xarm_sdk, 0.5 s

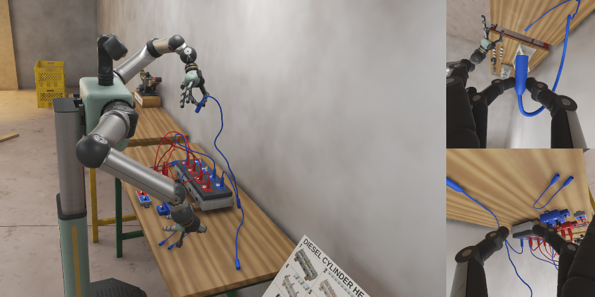R 284 -498 179, 40 55 -73, -80 60 1, 34, tips 0 -27 145, 23 101 131, 0 25 147, -23 102 129. L 416 -173 583, 3 -65 -76, 97 20 -13, 11, tips 0 15 145, 23 -77 146, 0 -14 145, -23 -77 145. Base. Camera -190 -1623 1026, 42 82 -38, 90 -42 9
right.set_servo_cartesian([283.6, -497.8, 178.7, 179.0, 43.2, -127.5])
right.set_gripper_position(232)
right.move_thumb(0.0, -26.8, 145.0)
right.move_index(23.0, 101.0, 130.6)
right.move_middle(0.0, 25.3, 146.9)
right.move_ring(-23.0, 102.3, 129.2)
left.set_servo_cartesian([416.4, -173.0, 583.2, -170.4, 39.7, 107.9])
left.set_gripper_position(75)
left.move_thumb(0.0, 15.2, 145.1)
left.move_index(23.0, -77.1, 145.7)
left.move_middle(0.0, -13.6, 144.9)
left.move_ring(-23.0, -77.0, 145.2)
base.move(0.0, 0.0, 0.0)

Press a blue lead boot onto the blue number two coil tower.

right.set_servo_cartesian([283.7, -497.6, 178.8, 179.0, 43.1, -127.4])
right.set_gripper_position(230)
right.move_thumb(0.0, -26.8, 145.3)
right.move_index(23.0, 102.8, 129.0)
right.move_middle(0.0, 25.2, 146.9)
right.move_ring(-23.0, 102.2, 129.2)
left.set_servo_cartesian([416.0, -174.2, 586.0, -170.7, 39.8, 107.5])
left.set_gripper_position(0)
left.move_thumb(0.0, -4.8, 136.1)
left.move_index(23.0, -76.6, 145.4)
left.move_middle(0.0, 16.3, 128.0)
left.move_ring(-23.0, -77.1, 145.1)
base.move(0.0, -0.1, 0.0)
